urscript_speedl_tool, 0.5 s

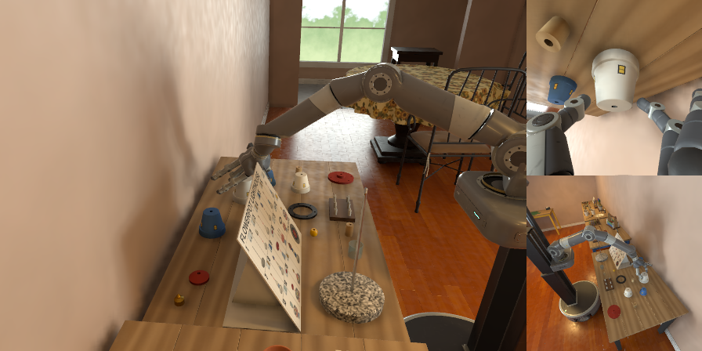R -60 669 1359, -29 81 51, -86 0 -50, 81, tips 0 -53 176, 30 125 157, 0 51 178, -30 125 157. Base. Camera 759, 0 43 90, 100 -1 0

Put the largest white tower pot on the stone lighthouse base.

speedl(in_tool([0.018, -0.001, 0.025, 0.00, 0.00, 0.00]), a=5)
rq_move(120)
set_thumb([0.000, 0.000, 0.000])
set_index([0.000, 0.000, 0.000])
set_middle([0.000, 0.000, 0.000])
set_ring([0.000, 0.000, 0.000])
set_base([0.000, 0.000, 0.000])
